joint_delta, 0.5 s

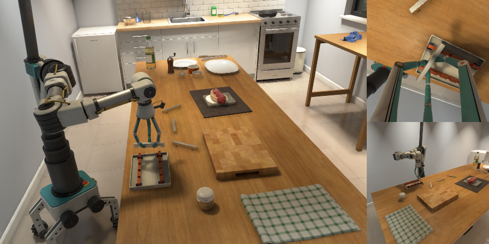R joints 103 124 -87 104 -90 98 -67, 218 -629 85, 2 2 -100, -68 -73 -3, 25, tips 0 -6 200, 21 13 200, -22 13 200. Torso joints 259. Base. Camera -413 -1569 783, 59 66 -47, 73 -68 -4

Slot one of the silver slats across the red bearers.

R501520468490485473398485t500518493i494486497m506487497 T501 B500500500
